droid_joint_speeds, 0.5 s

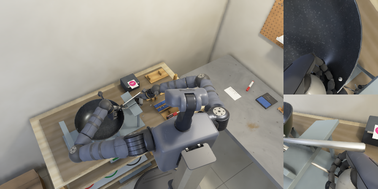R joints 78 20 -109 85 88 -23 56, 512 87 91, -41 52 -75, 89 40 -22, 0, tips 18 42 105, 19 56 107, 7 45 63, -11 43 56, -22 42 51. L joints 34 61 -41 120 70 -76 144, 475 208 166, 25 -80 -54, -5 -57 82, 0, tips 18 -36 106, 19 -53 107, 7 -45 66, -10 -41 59, -22 -41 53. Torso joints 729. Base. Camera -417 386 1478, 58 -22 -78, -33 -94 2

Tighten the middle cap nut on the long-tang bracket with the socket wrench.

[-0.18, -0.37, 0.40, -0.90, 0.94, -1.15, -1.01, 1.00, 0.000, 0.000, 0.000, 0.000, 0.000, 0.000, 0.000, 0.000, 0.000, 0.000, 0.000, 0.000, 0.000, 0.000, 0.000, -0.17, 0.13, 0.00, 0.16, -0.34, 0.34, -0.20, 1.00, 0.000, 0.000, 0.000, 0.000, 0.000, 0.000, 0.000, 0.000, 0.000, 0.000, 0.000, 0.000, 0.000, 0.000, 0.000, 0.000, 0.000, 0.000, 0.000]
